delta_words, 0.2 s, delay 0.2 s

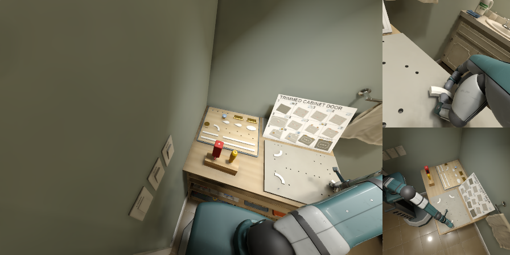R 782 808 243, 0 95 31, 100 0 -2, 3, tips 18 33 106, 18 58 108, 7 45 63. Base. Camera 837, 0 78 62, 100 0 0

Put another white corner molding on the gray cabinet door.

R left 2 down 4 near 4 tipaway 0 close 3t499501499i500497499m500500503 B500500500
